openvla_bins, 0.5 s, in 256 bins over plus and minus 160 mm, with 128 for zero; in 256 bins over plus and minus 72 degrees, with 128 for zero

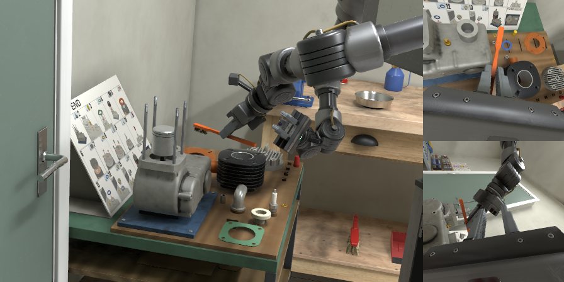R 183 -51 1855, -43 -27 -86, 53 -85 0, 30. L 39 -23 1813, -57 53 62, 56 -30 77, 11. Base. Camera 1542, 8 -95 -31

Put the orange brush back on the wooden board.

122 135 103 128 128 128 69 161 108 73 191 142 115 1 128 128 128
